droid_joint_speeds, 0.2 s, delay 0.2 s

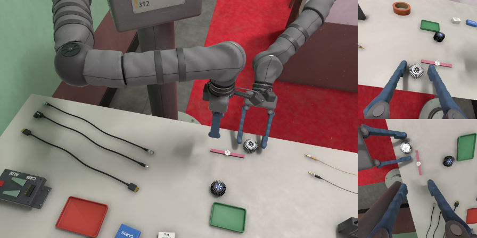R joints 87 10 -89 87 -128 109 -15, 508 51 147, 1 1 -100, 85 -53 0, 60. L joints 68 59 -101 119 31 -42 74, 547 172 37, 63 -39 -67, -52 -85 1, 62. Camera 913 -186 820, -55 16 -82, 31 95 -2

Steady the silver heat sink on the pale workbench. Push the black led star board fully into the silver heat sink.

[0.04, 0.21, 0.02, 0.26, 0.03, 0.03, 0.03, 0.52, 0.31, 0.33, 0.02, 0.42, 0.48, -0.18, -0.19, 0.50]
